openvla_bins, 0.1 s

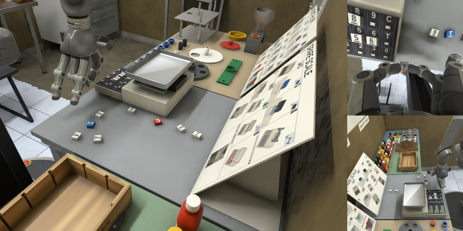R -276 -109 756, -8 79 60, -30 56 -77, 14, tips 0 -22 158, 30 113 167, 0 16 161, -30 113 165. Camera 470, 7 -77 -63

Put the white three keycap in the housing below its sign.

137 117 138 127 135 133 0 128 128 128 128 128 128 128 128 128 128 128 128
